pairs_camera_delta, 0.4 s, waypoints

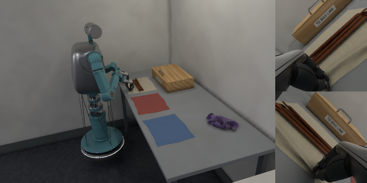R -72 -17 2186, 14 88 46, 95 -25 19, 0, tips 14 41 125, 22 49 125, 4 48 124. L -120 -99 2361, 14 88 45, -95 24 -19, 0, tips 15 -37 125, 21 -47 125, 4 -48 126. Base. Camera 963, -8 -89 -44

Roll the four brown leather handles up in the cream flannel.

R: position x=+0 y=+4 z=+2 rotation rx=-0.2 ry=+0.0 rz=+0.1 thumb thumb_x=+4 thumb_y=+31 thumb_z=-13 index index_x=-3 index_y=-19 index_z=-9 middle middle_x=+1 middle_y=-10 middle_z=-5 | L: position x=+1 y=+2 z=+2 rotation rx=+0.2 ry=-0.1 rz=+0.1 thumb thumb_x=+1 thumb_y=-16 thumb_z=-5 index index_x=-1 index_y=+8 index_z=-3 middle middle_x=+0 middle_y=+5 middle_z=-2 | base forward=+0 left=+0 turn_left=+0.0
